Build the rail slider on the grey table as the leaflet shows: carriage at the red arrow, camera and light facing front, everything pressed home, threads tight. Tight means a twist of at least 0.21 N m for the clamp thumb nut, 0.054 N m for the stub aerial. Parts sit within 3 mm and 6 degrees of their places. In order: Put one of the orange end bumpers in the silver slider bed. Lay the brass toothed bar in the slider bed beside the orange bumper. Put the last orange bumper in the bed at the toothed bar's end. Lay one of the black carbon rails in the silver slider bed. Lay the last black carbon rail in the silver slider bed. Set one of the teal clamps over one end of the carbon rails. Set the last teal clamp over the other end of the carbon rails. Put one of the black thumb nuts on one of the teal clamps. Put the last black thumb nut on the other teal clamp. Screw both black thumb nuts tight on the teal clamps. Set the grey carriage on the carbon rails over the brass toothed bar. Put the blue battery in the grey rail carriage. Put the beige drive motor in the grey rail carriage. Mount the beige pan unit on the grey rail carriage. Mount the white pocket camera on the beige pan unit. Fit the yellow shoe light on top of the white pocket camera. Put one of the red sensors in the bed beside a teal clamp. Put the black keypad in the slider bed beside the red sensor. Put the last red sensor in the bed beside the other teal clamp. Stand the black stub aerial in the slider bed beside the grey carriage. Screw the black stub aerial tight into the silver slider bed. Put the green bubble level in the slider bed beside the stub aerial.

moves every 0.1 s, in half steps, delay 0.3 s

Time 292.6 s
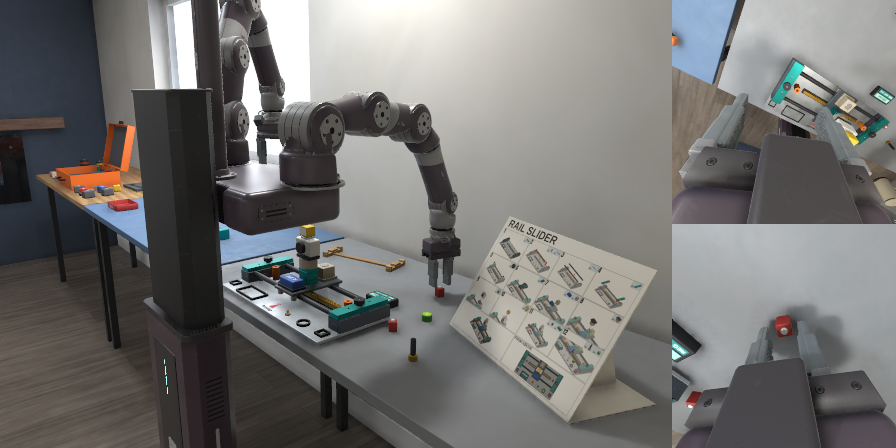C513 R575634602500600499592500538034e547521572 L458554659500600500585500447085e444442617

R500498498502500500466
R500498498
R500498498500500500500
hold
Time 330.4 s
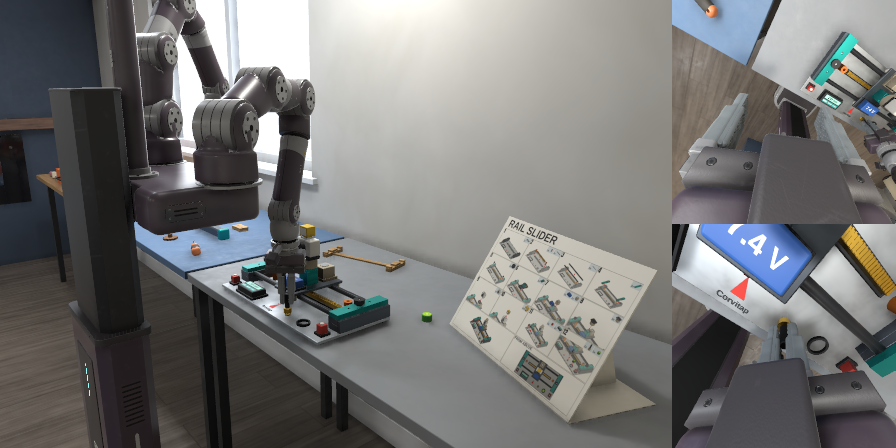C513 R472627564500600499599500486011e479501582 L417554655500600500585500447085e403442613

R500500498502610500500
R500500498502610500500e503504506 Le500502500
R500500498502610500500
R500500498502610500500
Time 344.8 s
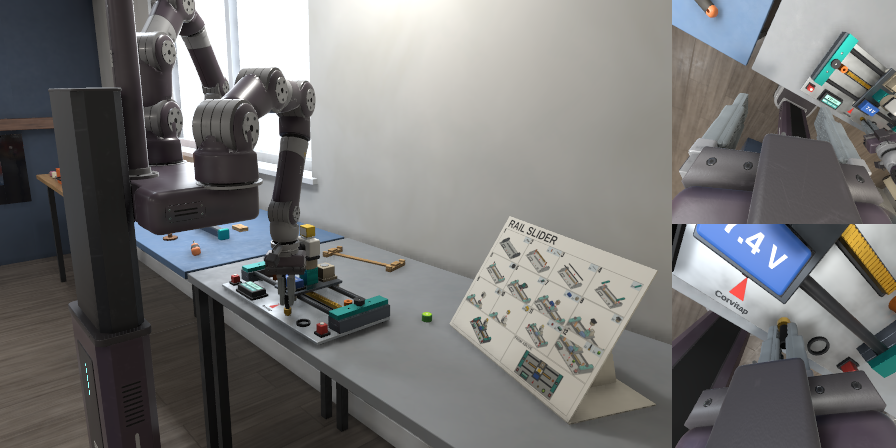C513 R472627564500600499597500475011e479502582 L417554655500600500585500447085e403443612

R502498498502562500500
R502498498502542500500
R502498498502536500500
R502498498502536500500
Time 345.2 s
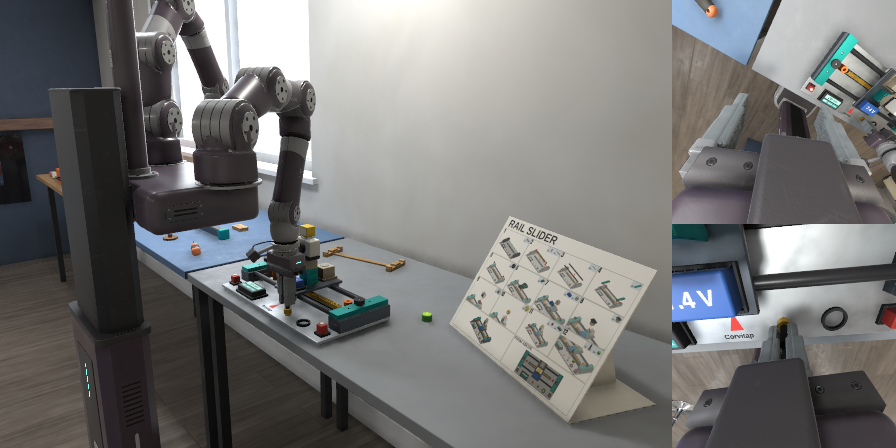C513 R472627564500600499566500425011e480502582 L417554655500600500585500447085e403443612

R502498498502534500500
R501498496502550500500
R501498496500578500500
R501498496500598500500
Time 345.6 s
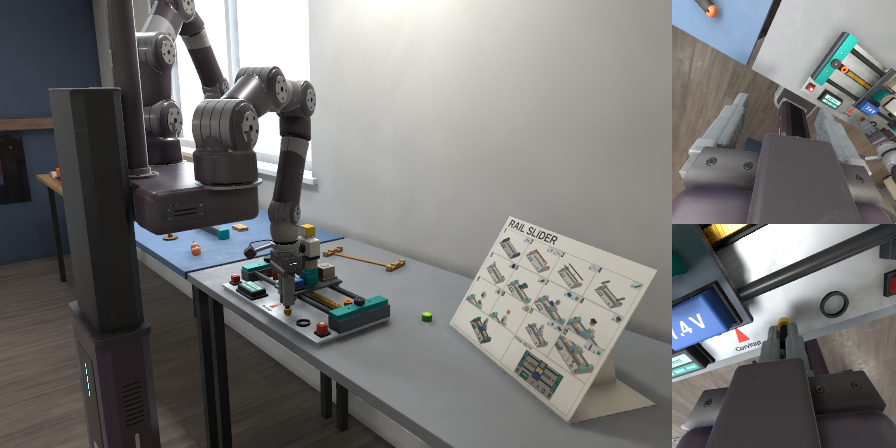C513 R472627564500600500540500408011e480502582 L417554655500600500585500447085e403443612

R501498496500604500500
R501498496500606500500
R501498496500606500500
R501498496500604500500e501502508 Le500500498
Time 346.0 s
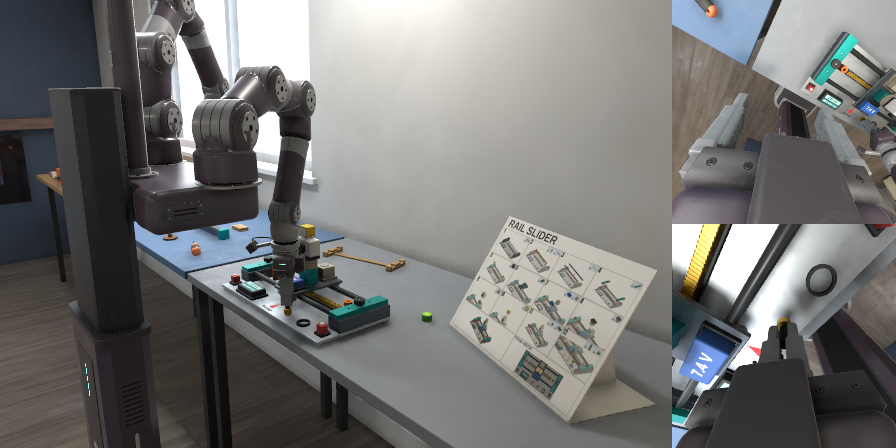C513 R472627564499600500484500401011e480502582 L417554655500600500585500447085e403443612

R501498496500604500500
R501498496500582500510
R501498496500540500508
hold
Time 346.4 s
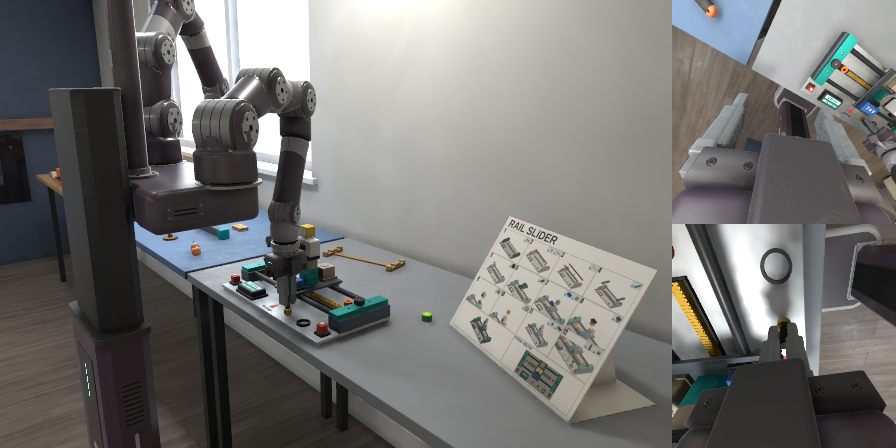C513 R472627564500600500414500449011e480503582 L417554655500600500585500447085e402443612

hold
R500500498500476498500
R500500498500434498500
R498498498500406500500
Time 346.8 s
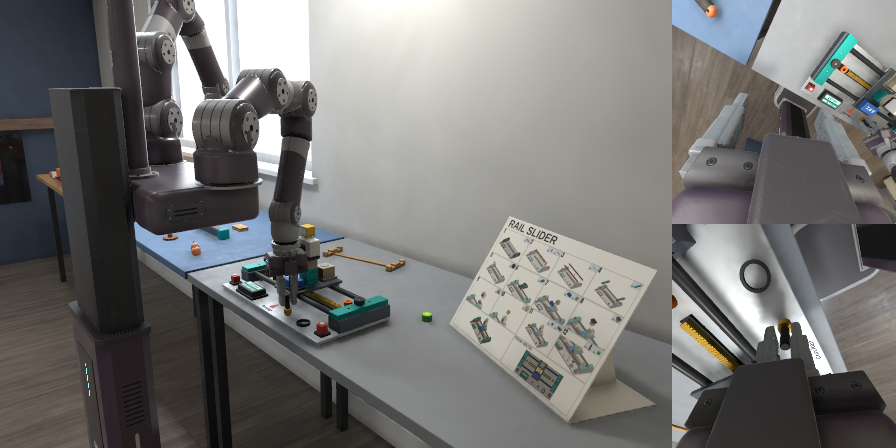C513 R472627564500600500406500466019e480502582 L417554655500600500585500447085e403443612

R498498498500396500500
R499500496500394500500
R502500498500394500500
R500498498500396500500
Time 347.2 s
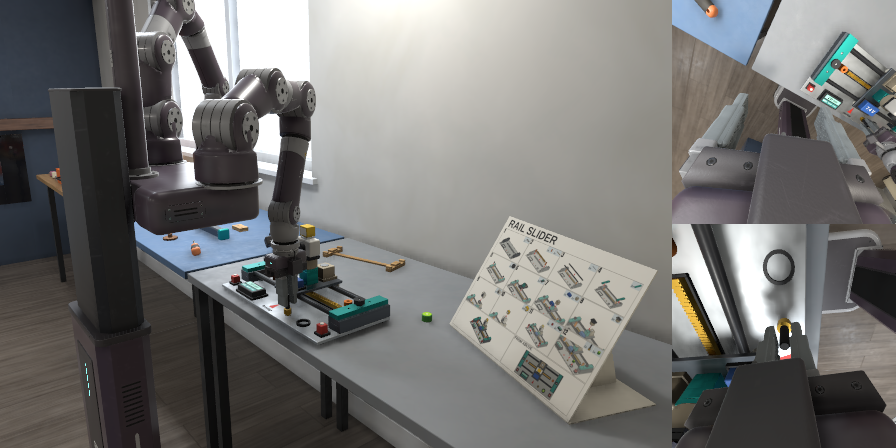C513 R472627564500600500435500424019e480502582 L417554655500600500585500447085e403443612

R500498498500396500500
R499498496500394500500
R499498496500394500500
R500498498500394500500
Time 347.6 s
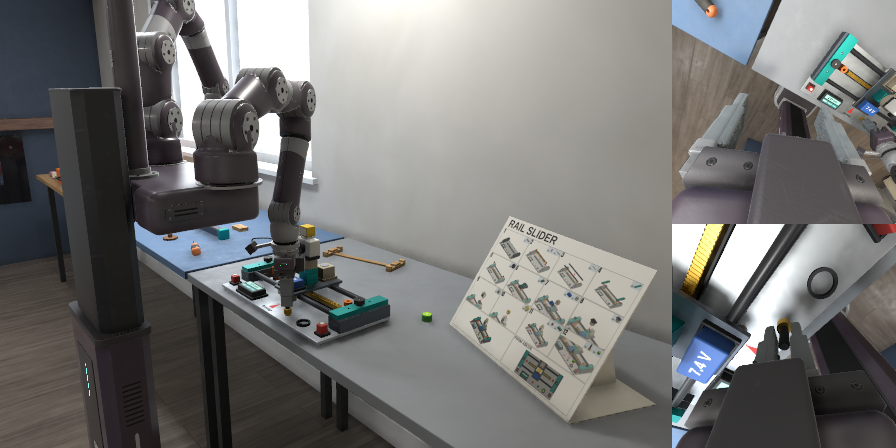C513 R472627564500600500507500400019e480502582 L417554655500600500585500447085e402443612

R500500498500396500500
R500500498500396498500
R500498498500394498500
R500498498500394500500
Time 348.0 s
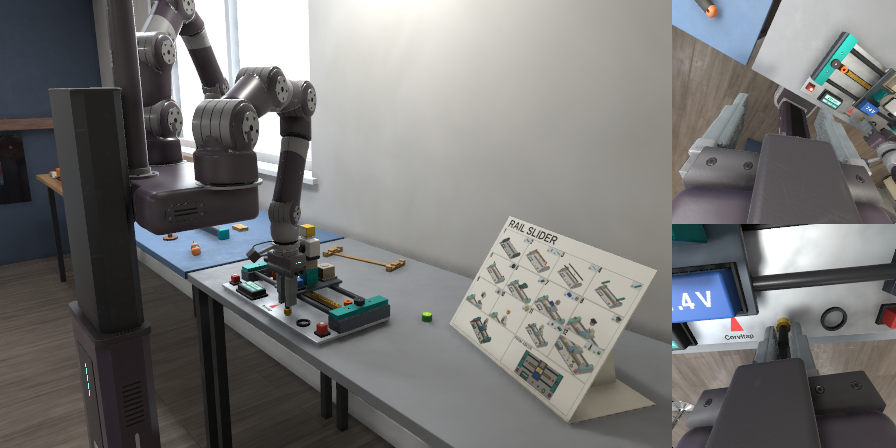C513 R472627564500600500576500435019e480502582 L417554655500600500585500447085e402443612

R500498498500396500500
R500500498500396500500e501502506 Le500500498
R500500498500394498500
R500498498500394498500
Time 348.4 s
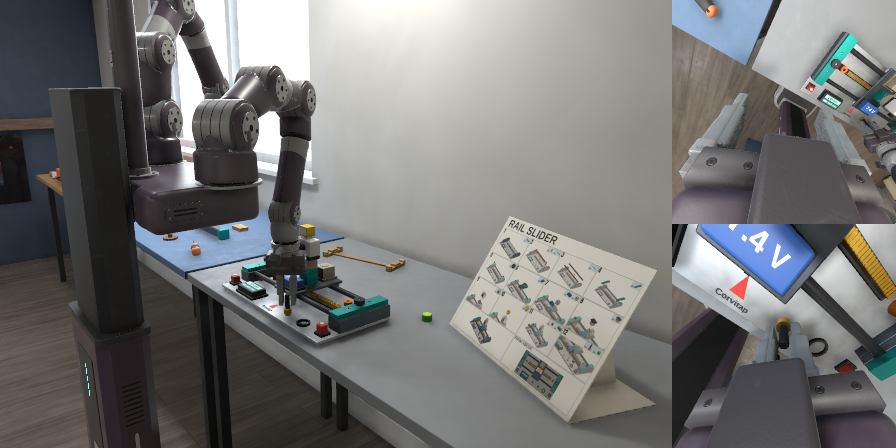C513 R472627564500600500600500508019e480502581 L417554655500600500585500447085e402443612

R500498498500396500500e496498499 Le503494506
R499498496500396500500
R499500496502396500500
R500500498500394500500
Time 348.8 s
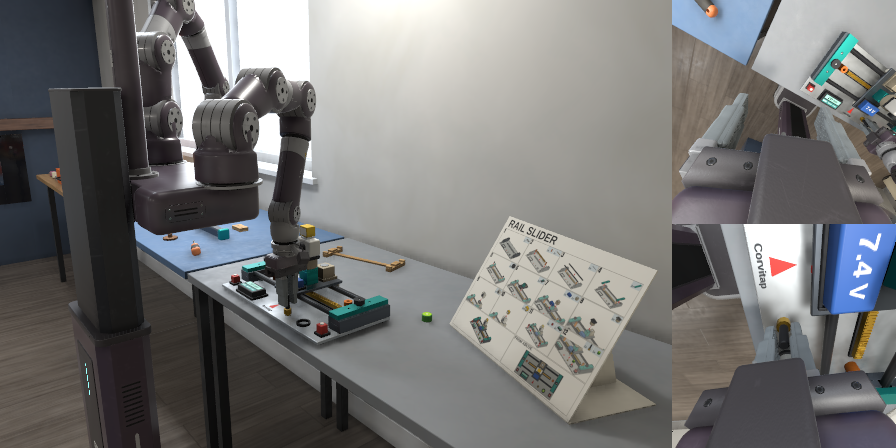C513 R472627564500600500565500576019e480502582 L417554655500600500585500447085e402443612

R500498498500394500500
R499498496500394500500
R499498496502396498500
R500498498502420500500e501502508 Le500502500
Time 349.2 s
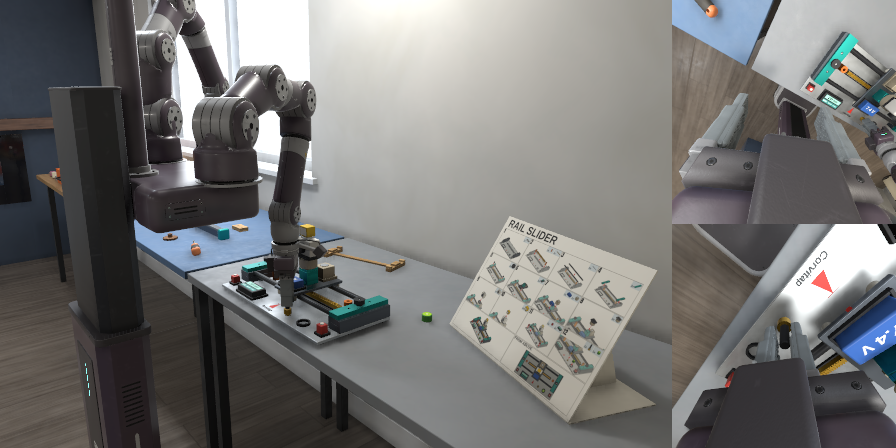C513 R472627564500600500483500599019e480502582 L417554655500600500585500447085e403443613

R500498498500460500500
R500500498
hold
hold
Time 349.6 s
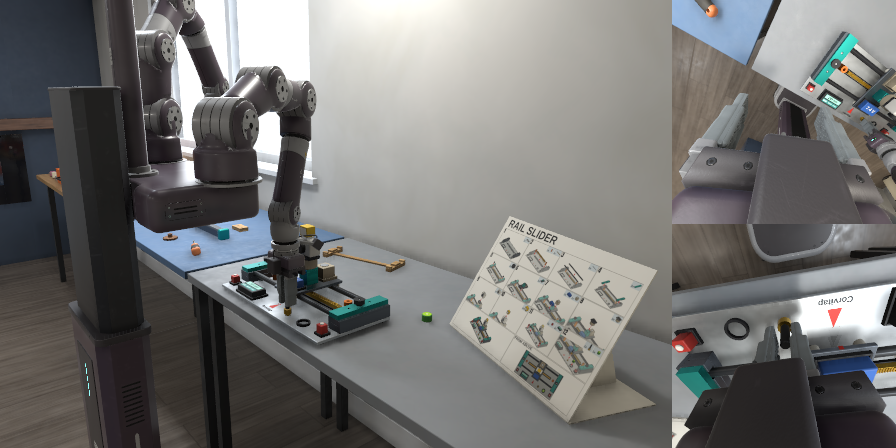C513 R472627564500600500432500574019e480502582 L417554655500600500585500447085e403443613

R499498496500500500481
hold
hold
hold
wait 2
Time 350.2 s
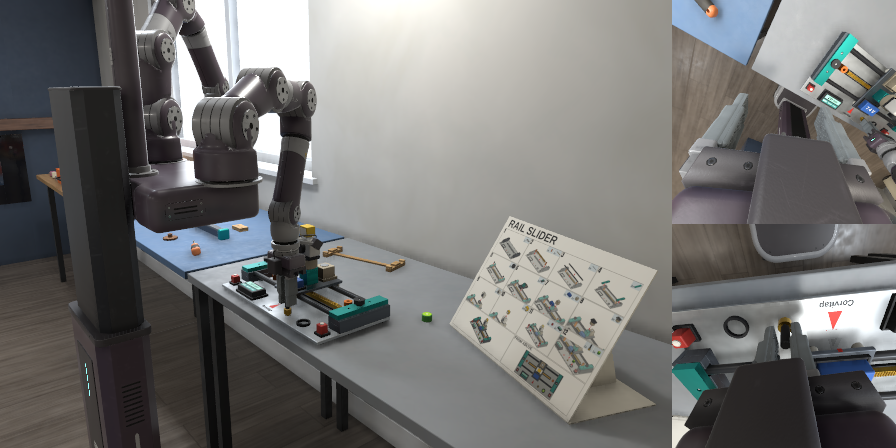C513 R472627564500600500432500573019e480502582 L417554655500600500585500447085e403443613

hold
hold
R499500496500524500500
R499500496500566500500
R499500496500594500500
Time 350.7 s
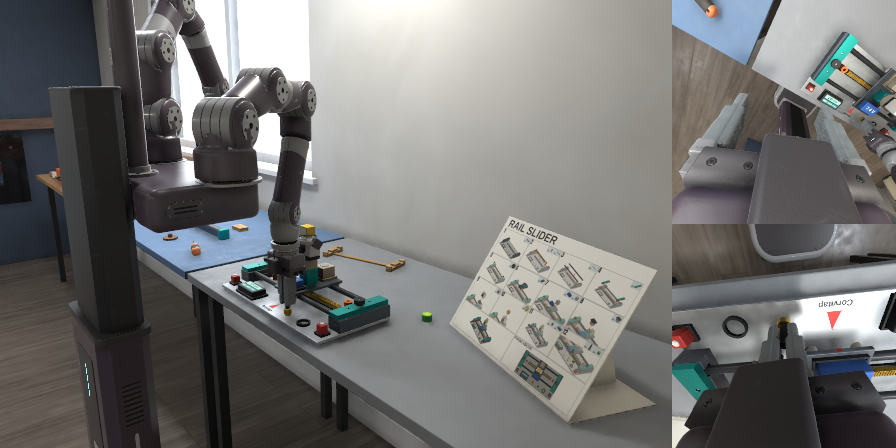C513 R472627564500600500432500573011e480502582 L417554655500600500585500447085e403443612

R499500496500604500500
R499500496500604500500
R499500496500604500500
R499500496500588500500
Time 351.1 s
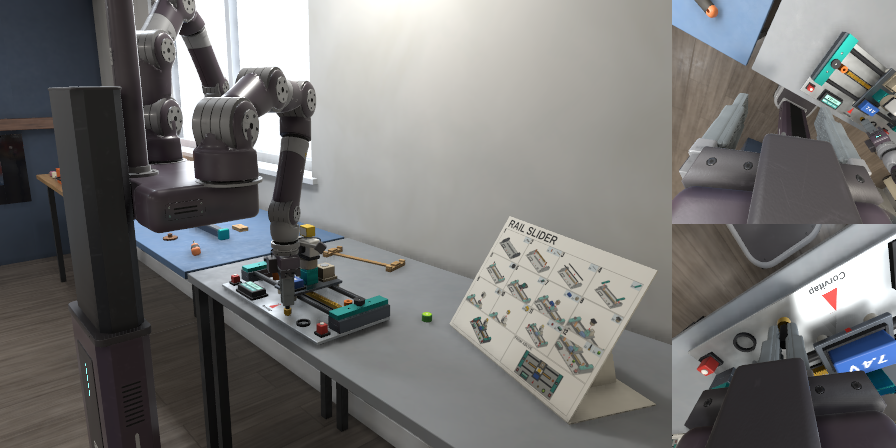C513 R472627564500600500477500597011e480502582 L417554655500600500585500447085e403443613

R499500496500562500500
R499500496500542500500
R499500496500536500500
R499500496500534500500
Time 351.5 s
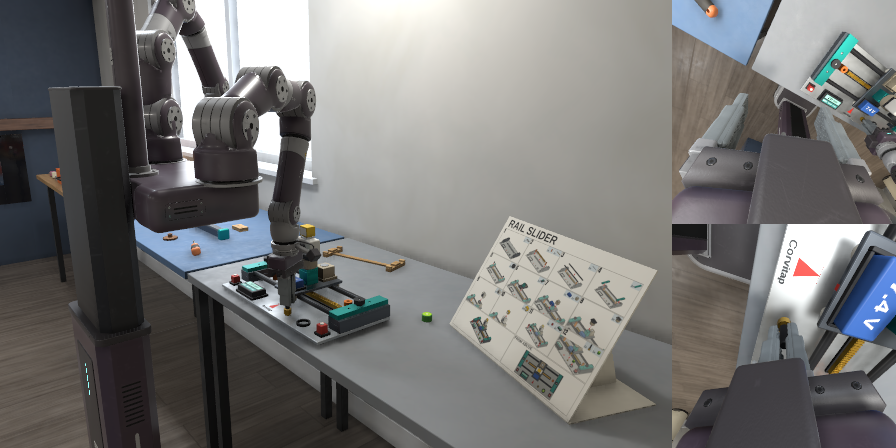C513 R472627564500600500548500588011e480502582 L417554655500600500585500447085e403443612

R499500496502534500500
R499500496502550500500
R500500498500576500500
R500500498500596500500
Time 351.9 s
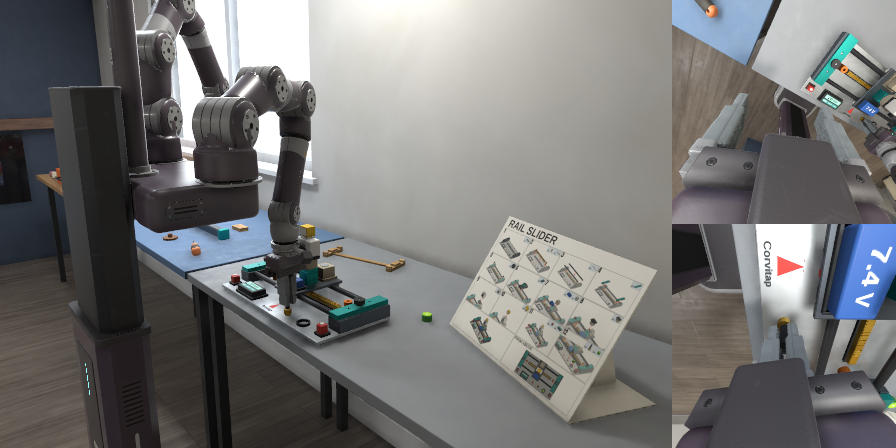C513 R472627564500600500569500572011e480502582 L417554655500600500585500447085e403443612

R500500498502604500500
R500500498502604500500
R500498498502604500500
R502498498502596500500
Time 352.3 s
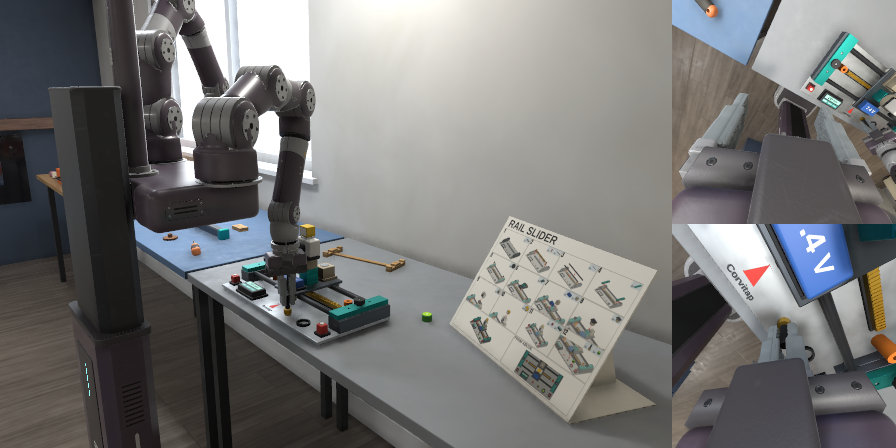C513 R472627564500600499599500514011e479502582 L417554655500600500585500447085e403443612

R502498498502580500500
R502498498502568500500
R502498498502566500500
R502498498502566500500
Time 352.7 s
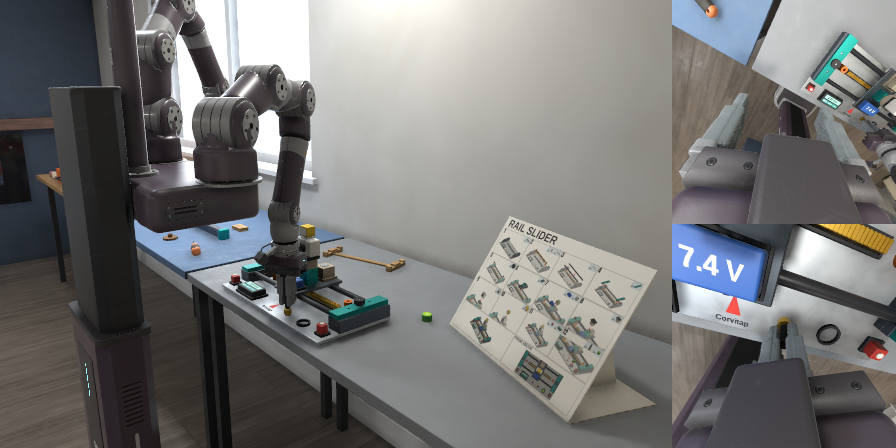C513 R472627564500600499585500448011e479502582 L417554655500600500585500447085e403443613

R502498498502564500500e503502506 Le500502500
R502498498502564500500
R502498498502566500500
R501498496502566500500
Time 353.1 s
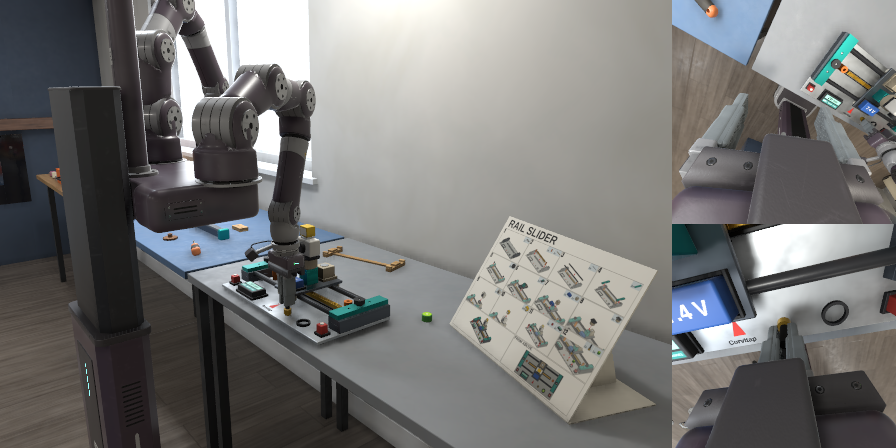C513 R472627564500600500556500417011e480502581 L417554655500600500585500447085e403443612

R501498496500566500500
R501498496500556500500
R500498498500480500500
hold
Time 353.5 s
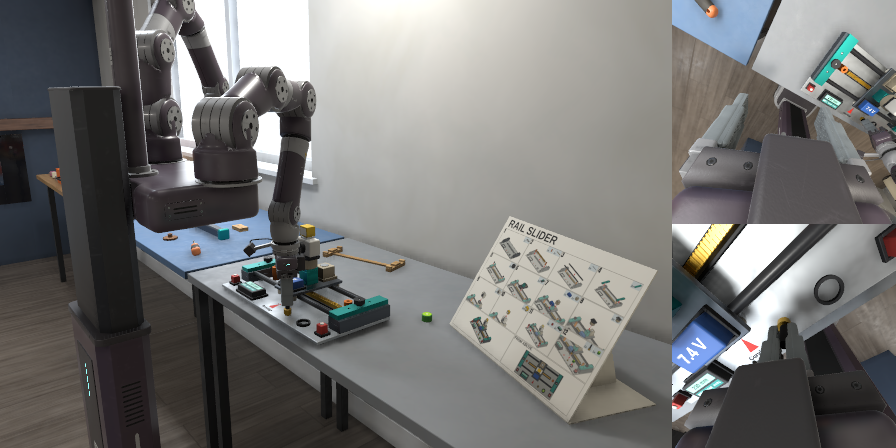C513 R472627564500600500510500401011e480503582 L417554655500600500585500447085e403443612

hold
hold
hold
R499498496500528500500
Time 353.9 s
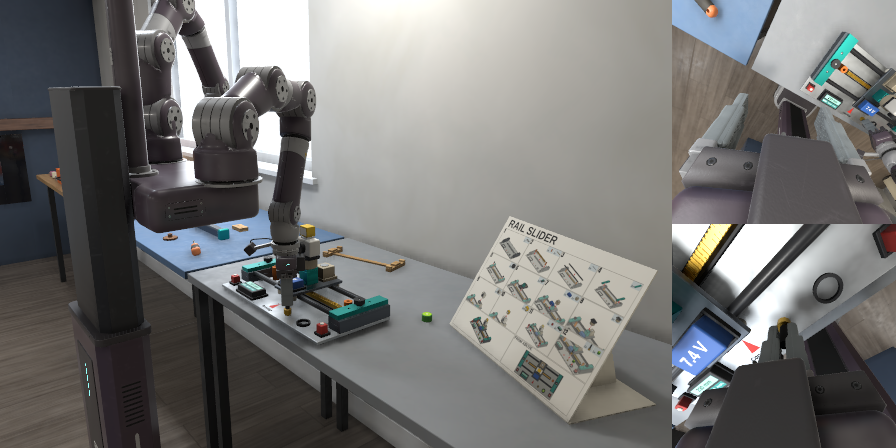C513 R472627564500600500512500401011e480502582 L417554655500600500585500447085e403443612

R499498496500554500500
R499498496500558500500
R499498496500546500500
R499498496500528500500
hold
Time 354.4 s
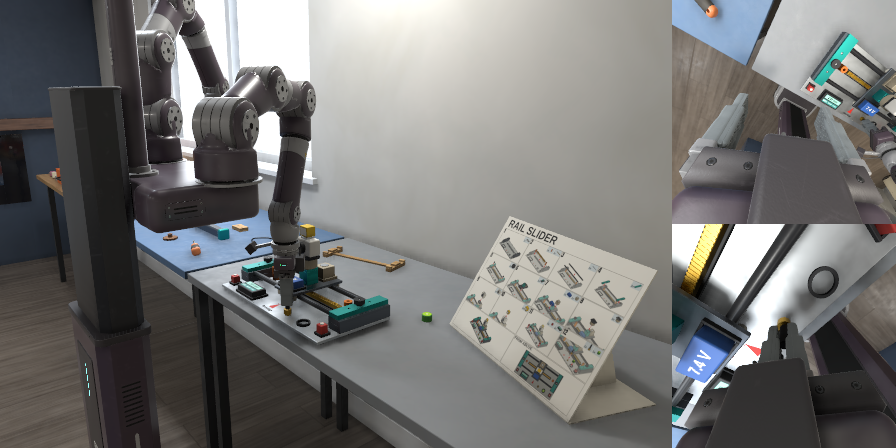C513 R472627564500600500488500401011e480502582 L417554655500600500585500447085e403443612

hold
R501498496500502500518
hold
hold
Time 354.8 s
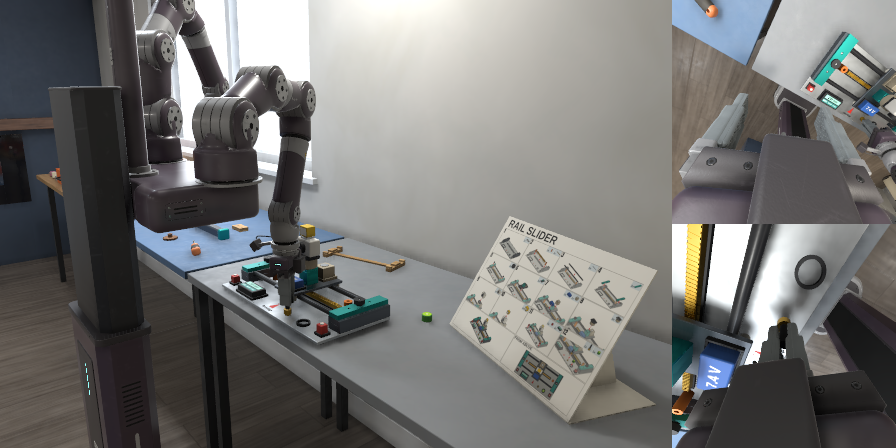C513 R472627564500600500472500404011e480502582 L417554655500600500585500447085e403443612

hold
R500500500
hold
hold
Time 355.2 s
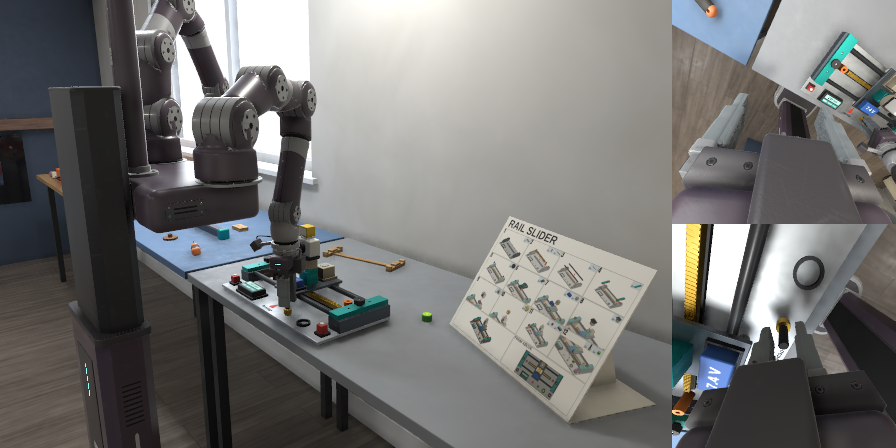C513 R472627564499600500471499404029e480502582 L417554655500600500585500447085e403443612

hold
R499466496
R505434495502500500512
R540426497
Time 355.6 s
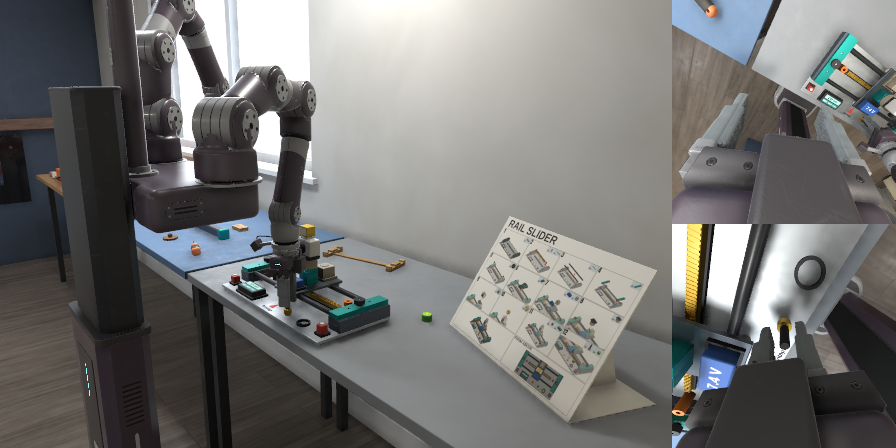C513 R472627564500600500471499404029e480502582 L417554655500600500585500447085e403443612

R578436495
R610464495
R628492494
R632508494498502498500
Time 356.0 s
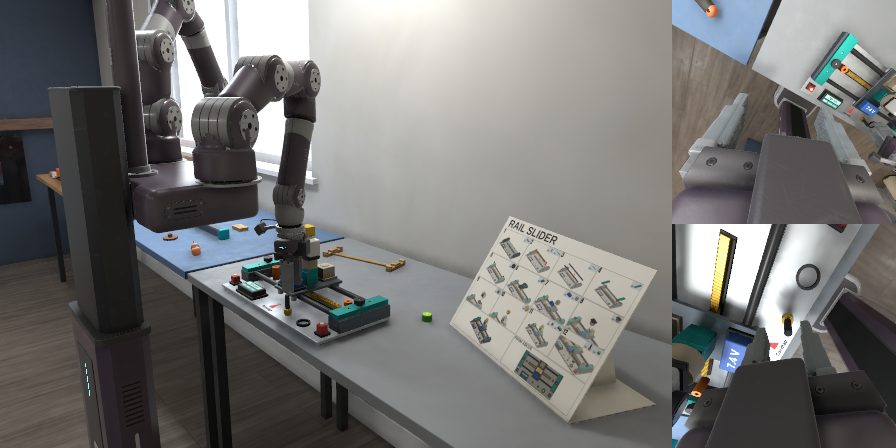C513 R480614564499600501471501404041e488487575 L416554655500600500585500447085e403443612

R631512496
R631514496
R631516496500502498500
R631516498
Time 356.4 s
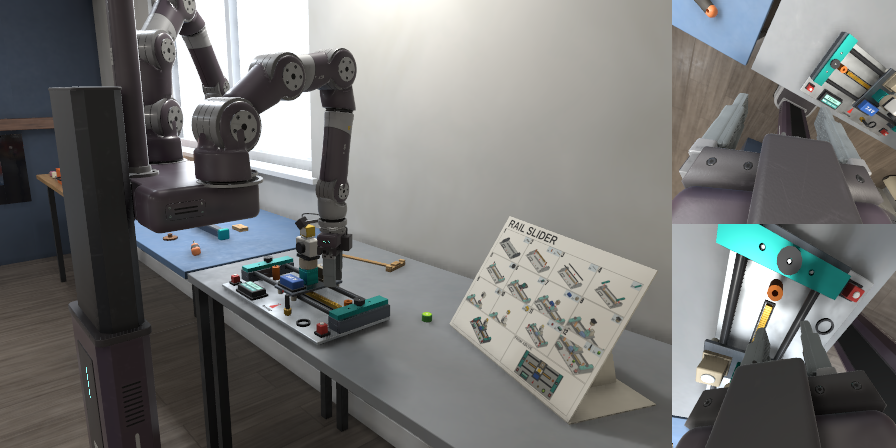C513 R508614564499600500470500405041e506486561 L417554655500600500585500447085e403443612

R633516496
R632518494
R626520495500502498500
R602522496
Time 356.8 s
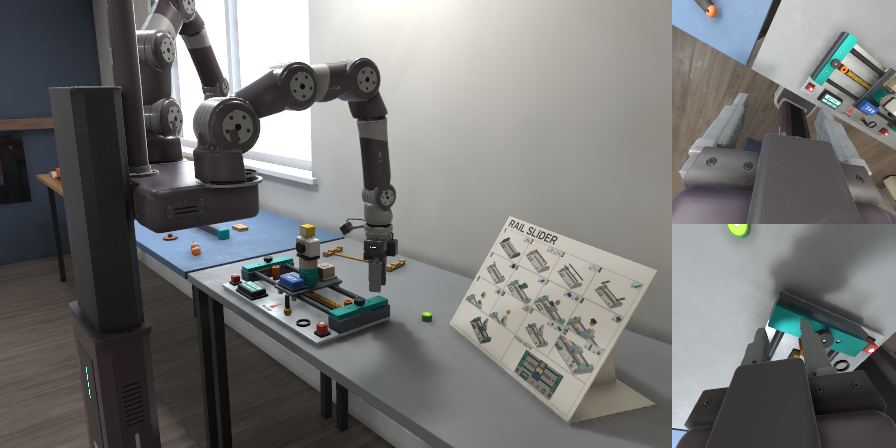C513 R532618563499600500469500405041e515491553 L417554655500600500585500447085e403443612

R576524498
R542514498
R514504498
hold
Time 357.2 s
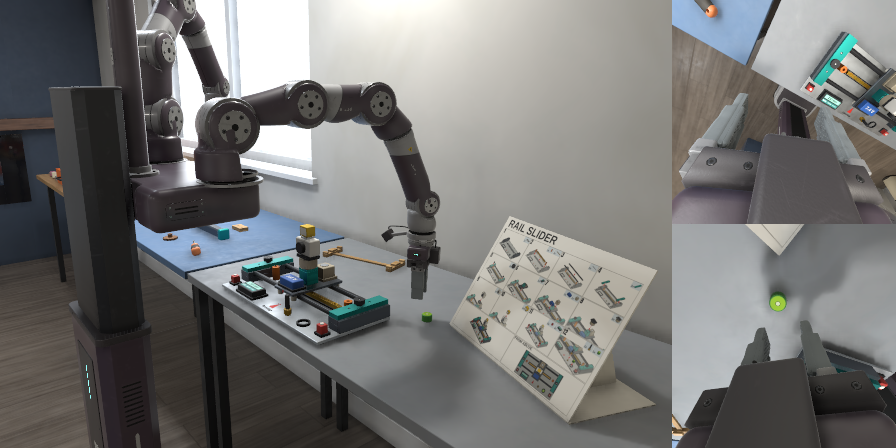C513 R556623563498600500468499405041e523504546 L417553655500600500585500447085e402443612

hold
hold
hold
hold
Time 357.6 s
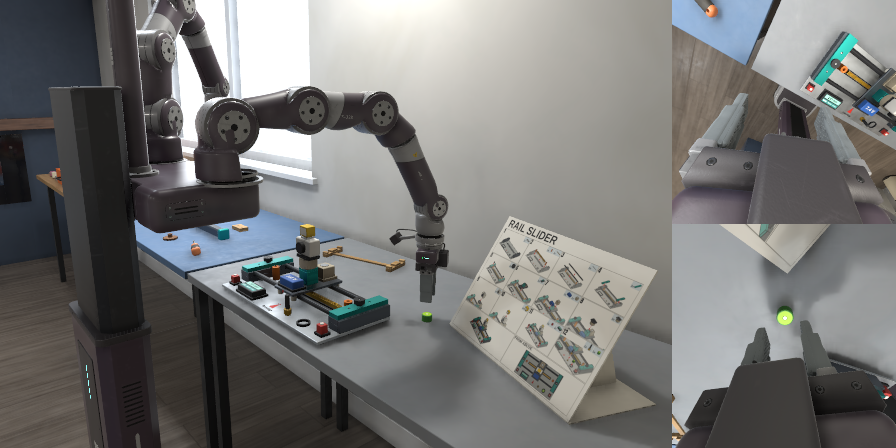C513 R559624563500600500468500405041e524509545 L417554655500600500585500447085e402443612

hold
R498498500
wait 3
R499528496
R499554494
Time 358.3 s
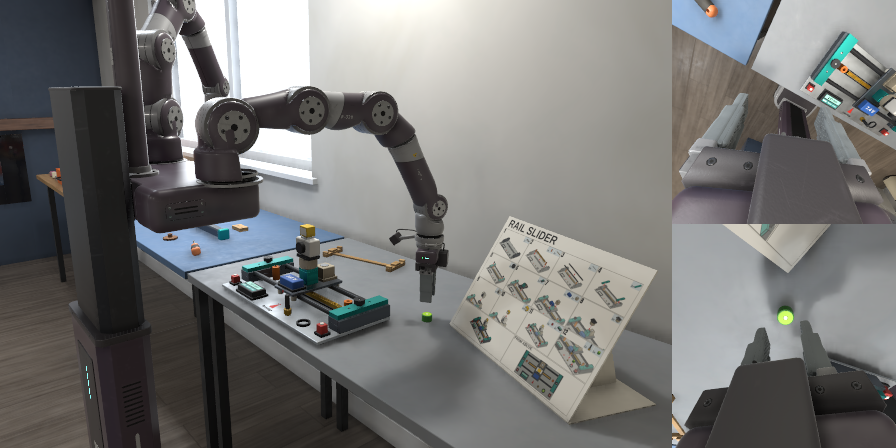C513 R559624563500600500468500405041e524509545 L417554655500600500585500447085e403443612

R499560496
R500550498
R498528498
R498508498
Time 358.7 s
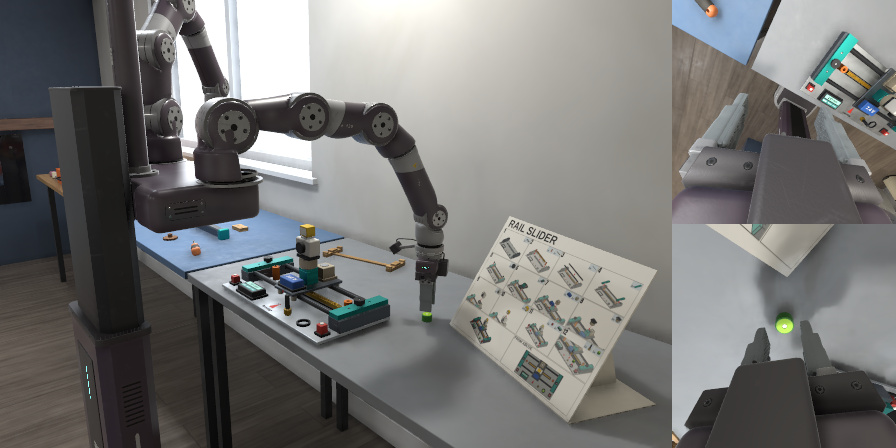C513 R559633562499600500468500405041e524518545 L417553655500600500585500447085e402443612

hold
R498498498500500498460
R500498500
R500498500
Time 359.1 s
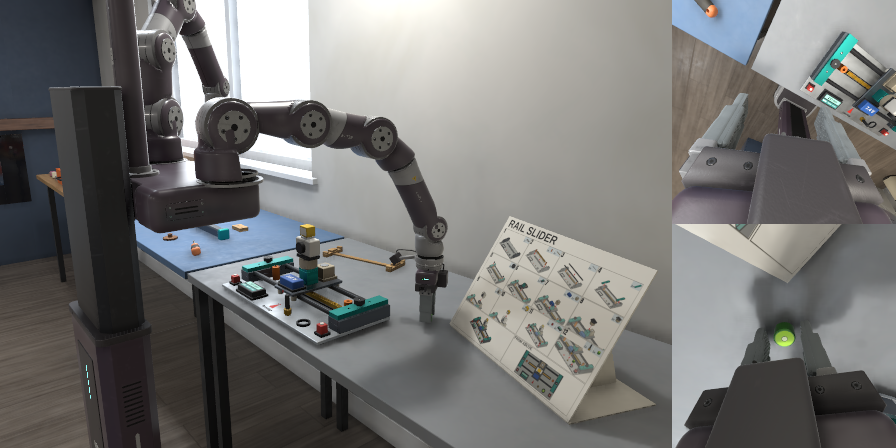C513 R559637562499600500468500405041e524522545 L417554655500600500585500447085e403443612

hold
hold
hold
R496464499
R488430502
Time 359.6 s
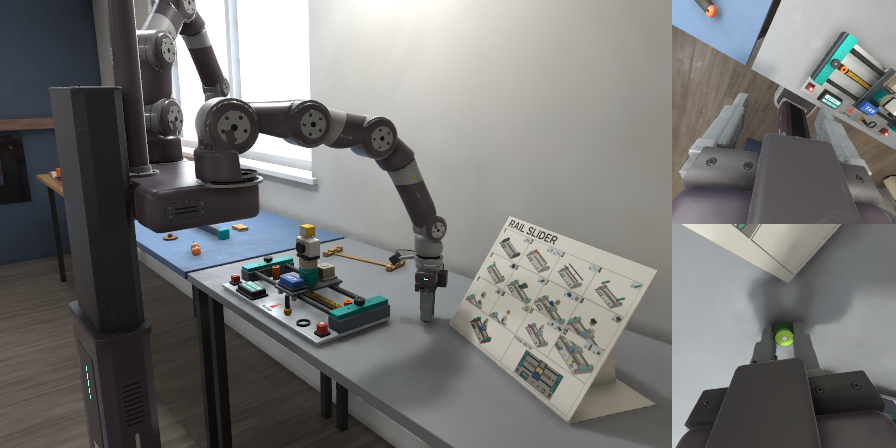C513 R559637562500600500468500405024e524522545 L417554655500600500585500447085e403443612

R461408507500502502500
R429408512500502502500
R399432518500502502500
R378466523
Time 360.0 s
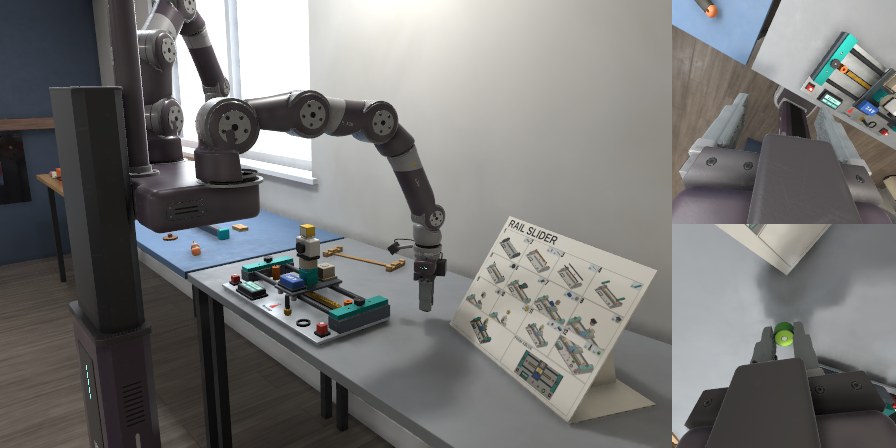C513 R556625563501600500468501405024e523507546 L417554655500600500585500447085e403443612

R369488518498502502500
R366496506500504502500
R365500488e460476544 Le500502500
R369500472500502502500e459484538
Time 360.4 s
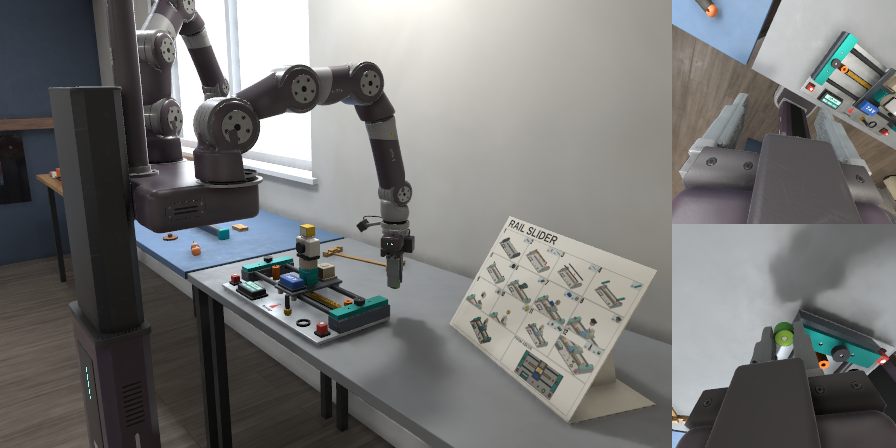C513 R536616567501600500467501406024e517493552 L417554655500600500585500447085e403443612

R375502455
R379508442500502502500
R387524439500504502500
R399544443
